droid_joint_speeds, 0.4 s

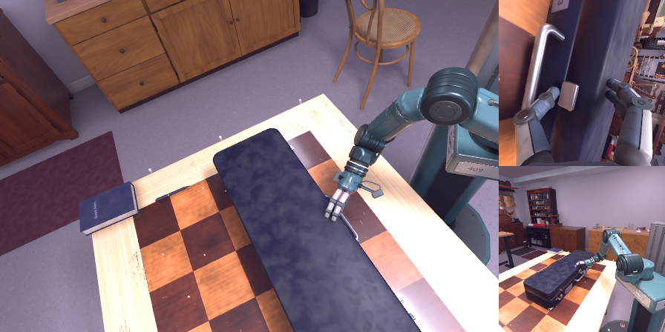R joints -20 117 60 94 80 57 -148, 332 -349 872, 80 -22 -56, 54 -14 83, 64, tips 0 -39 122, 10 39 123, -10 39 123. Torso joints 681. Camera 722 -297 1694, -48 -34 -81, -35 92 -18

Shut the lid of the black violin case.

[-0.01, 0.01, -0.02, 0.02, -0.01, -0.03, 0.00, 0.38, 0.000, -0.010, 0.002, 0.000, 0.004, 0.000, 0.000, 0.003, 0.000, 0.000]
